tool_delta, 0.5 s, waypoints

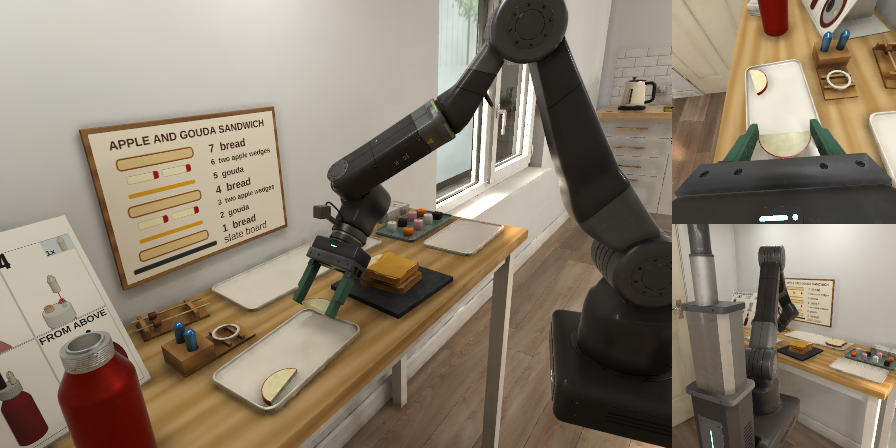R -63 380 645, -48 70 -52, -74 0 68, 73. Base. Camera 1294, -2 34 94, 100 7 0

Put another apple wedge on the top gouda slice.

R403499365455500544495 B500500500
